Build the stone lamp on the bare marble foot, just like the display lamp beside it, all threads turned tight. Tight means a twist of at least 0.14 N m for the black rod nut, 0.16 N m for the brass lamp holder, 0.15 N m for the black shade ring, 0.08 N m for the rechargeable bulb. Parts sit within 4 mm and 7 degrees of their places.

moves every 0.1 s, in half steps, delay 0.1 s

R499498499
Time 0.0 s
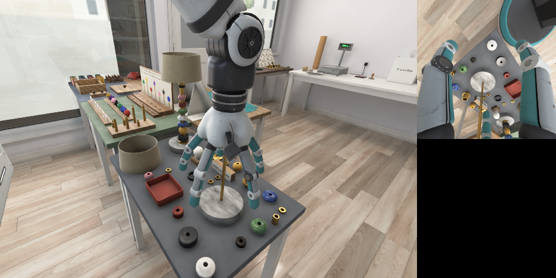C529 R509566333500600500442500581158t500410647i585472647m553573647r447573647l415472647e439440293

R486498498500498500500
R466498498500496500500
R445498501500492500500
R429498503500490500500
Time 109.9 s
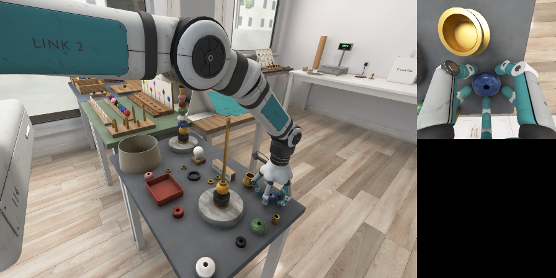C529 R560629385500600500595500469064t500460646i538488647m524532646r476532647l462487647e492508335

hold
Rr500499500l501500500
Rt500503500i496501500m498497500r502497500l504501500
Rt500504500i495501500m497496500r503496500l505502500
Rt500504500i495502500r503496500l505502500
Rt500504500i495502500m497496500r503496500l505502500
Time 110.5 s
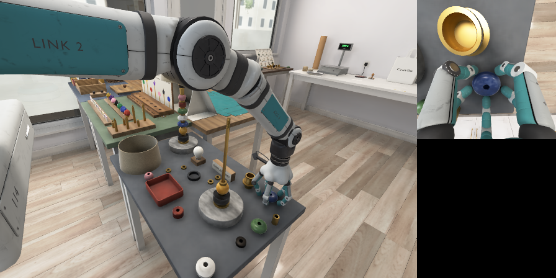C529 R560629385500600500595500469059t500462646i536488647m522530646r478530647l465488647e492508335

Rt500504500i495502500m497496500r503496500l505502500
Rt500504500i500500499m497496500r503496500l505502500
Rt500499500i501500500m497496500r503496500l500500499
Rt500503499i494502498m497497498r503496498l505501498
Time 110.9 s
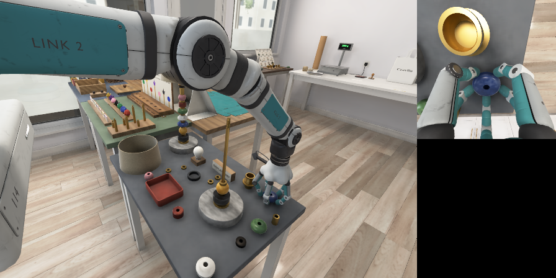C529 R560629385500600500595500469051t500466647i533489647m520527647r481526647l469490647e492508335

Rt500506497i488503496m495493496r505493496l510503496
Rt500510497i485504495m493491495r507491495l514505495
Rt500509497i487504495
Rr507491495l513504495
Rm493491496r507490495
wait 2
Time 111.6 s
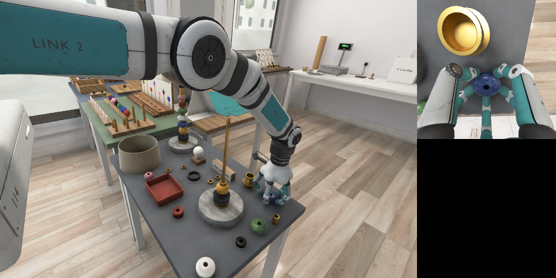C529 R560629385500600500595500469048t500467646i532490646m519526646r481525646l469490646e492508335

R499486499
R499470499
R500456497
R498452496
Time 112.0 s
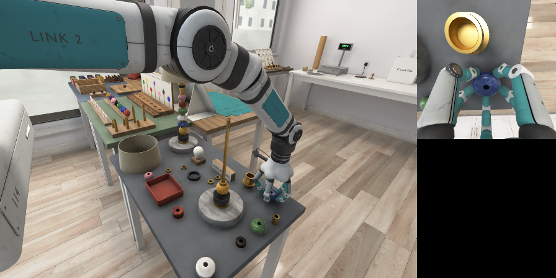C529 R560625385500600500595500469048t500467646i532490646m519526646r481525646l469490646e492505335

R500464497
R499484499
R499496499
Ri487502496m494490496
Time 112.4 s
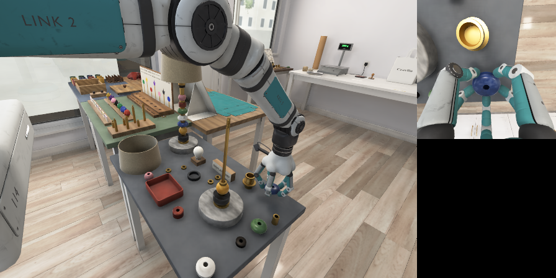C529 R560620385500600500595500469048t500467646i532490646m519526646r481525646l469490646e492499335

hold
R500492497
R500482497e500488500
R499466499e500474500
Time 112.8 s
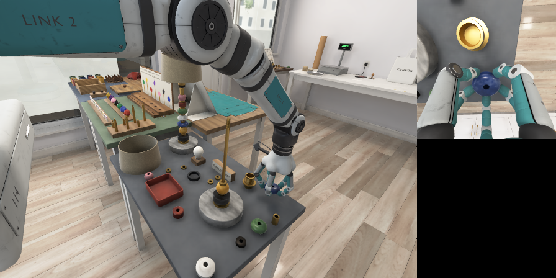C529 R560619385500600500595500469048t500466646i532490647m519525646r482525646l469490646e492498335

R499452499e500462500
R497450497e500458500
R500450497e500460500
R500464497e500472500
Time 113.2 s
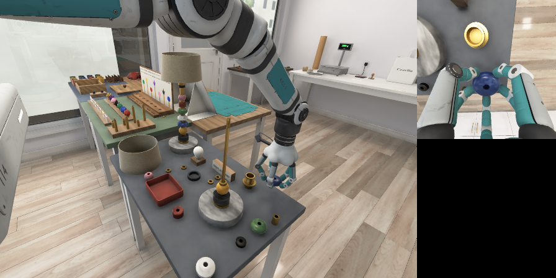C529 R560608385500600500595500469048t500466646i532490647m519525646r482525646l469490646e492487335

R498466496e501472501
R500458497i487503495m493491496l513503495e500464500
R499452499e500460500
R499456499e500464500
